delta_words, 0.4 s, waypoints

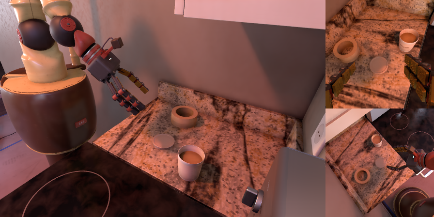R -59 284 533, 70 71 -2, -9 6 -99, 106. Camera 474, 2 51 86, 100 -3 0

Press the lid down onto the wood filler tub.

R right 52 down 81 away 15 tipnear 6 tipleft 7
